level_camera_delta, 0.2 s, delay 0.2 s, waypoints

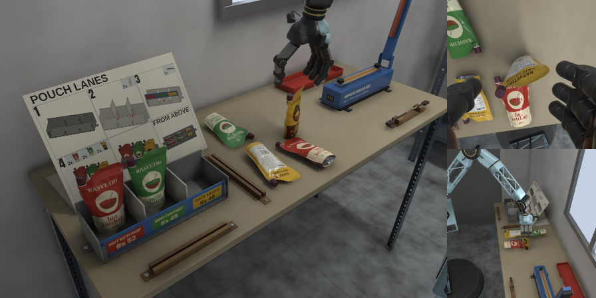R 219 437 1027, -10 99 11, 91 5 40, 92, tips 0 -64 176, 30 51 178, 0 51 178, -30 51 178. Base. Camera 642, 0 56 83, 100 0 0

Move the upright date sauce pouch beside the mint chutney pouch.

R500501500503467497481t500510500i500488500m500488500r500488500 B500500500
